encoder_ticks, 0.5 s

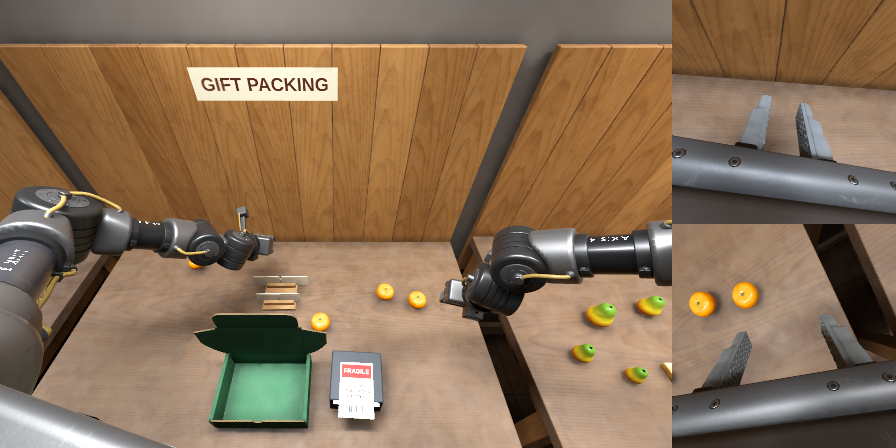R joints 89 19 -125 100 -50 -31 -13, 568 -170 183, 42 0 -91, 0 -100 0, 75. L joints 69 46 -115 86 -5 -43 -68, 660 388 150, 75 12 -65, 12 -99 -5, 28. Torso joints 942. Base. Head 15 45. Camera 129 21 820, 68 18 -71, 26 -97 0
3064,2267,623,3187,1479,1696,1905,75,2835,2574,744,3022,1993,1563,1276,28,942,0,0,2048,2218,2560

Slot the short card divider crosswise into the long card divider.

3064,2268,623,3187,1480,1696,1905,75,2906,2598,653,3035,1921,1830,1032,28,942,0,0,2048,2218,2562
